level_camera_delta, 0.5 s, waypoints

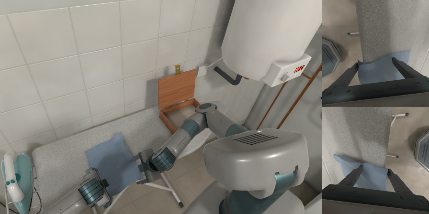R -39 938 524, -42 87 28, 37 44 -82, 94. L -183 942 451, -5 86 50, -56 -44 70, 127. Base. Camera 1827, 6 70 71, 100 -8 0

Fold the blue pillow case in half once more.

R509491480500500500442 L521486473500500500418 B500500500
